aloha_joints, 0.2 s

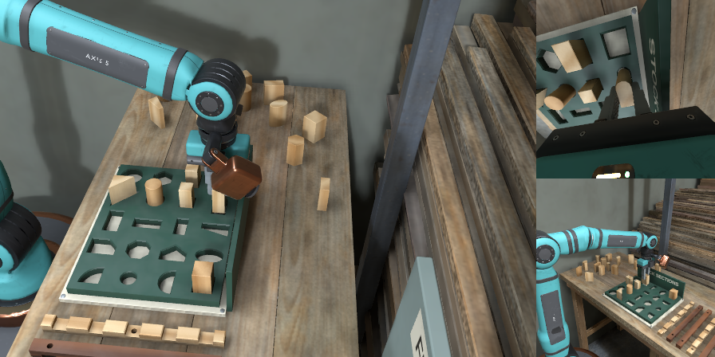R joints 10 -4 107 0 76 83, 605 -95 76, 0 0 -100, 100 -4 0, 23. Camera 695 -863 791, 0 75 -67, 100 3 4
[0.173, -0.066, 1.874, -0.001, 1.330, 1.441, 0.21]

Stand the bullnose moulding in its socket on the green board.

[0.172, -0.065, 1.885, -0.001, 1.317, 1.442, 0.00]
